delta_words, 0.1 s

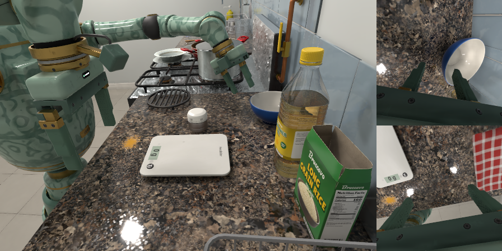R -175 197 312, 0 100 0, -13 0 -99, 110. L 151 293 709, 41 87 -29, 71 -50 -50, 55. Camera 1299, -5 51 86, 100 9 0

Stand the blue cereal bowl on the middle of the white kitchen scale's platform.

R right 0 L right 2 down 5 near 2 tipaway 0
